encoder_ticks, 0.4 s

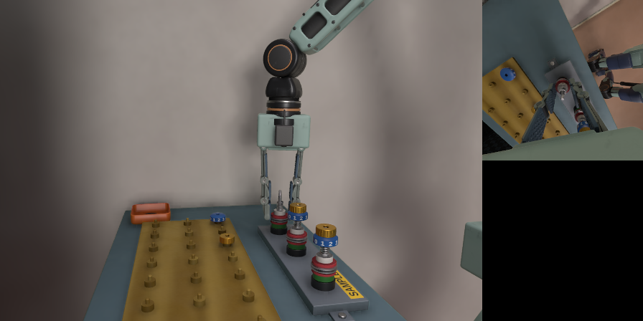R joints 50 19 12 114 -5 47 -111, 359 -275 917, 0 0 -100, -97 25 -1, 33. Torso joints 304. Base. Camera 568 377 1125, -19 -97 -17, -98 20 1
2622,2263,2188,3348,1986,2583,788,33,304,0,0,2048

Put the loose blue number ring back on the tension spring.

2621,2263,2187,3348,1987,2583,793,46,304,0,0,2048
